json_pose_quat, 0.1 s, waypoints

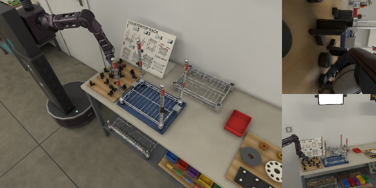R 147 -597 22, -70 -10 -71, 15 -99 -1, 4, tips 13 27 104, 13 50 105, 5 37 57, -8 34 51, -17 34 46. Base. Camera -451 -1386 934, 48 43 -76, 61 -79 -6
{"arm": {"position": [0.147, -0.597, 0.022], "rotation": [0.025, 0.921, 0.069, -0.383], "gripper": 0.004, "thumb": [0.013, 0.027, 0.104], "index": [0.013, 0.050, 0.105], "middle": [0.005, 0.037, 0.057], "ring": [-0.008, 0.034, 0.051], "little": [-0.017, 0.034, 0.046]}, "base": [0.000, 0.000, 0.000]}

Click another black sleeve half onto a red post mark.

{"arm": {"position": [0.147, -0.597, 0.045], "rotation": [0.025, 0.921, 0.074, -0.382], "gripper": 0.000, "thumb": [0.014, 0.034, 0.102], "index": [0.014, 0.044, 0.103], "middle": [0.005, 0.037, 0.056], "ring": [-0.008, 0.034, 0.049], "little": [-0.017, 0.033, 0.044]}}
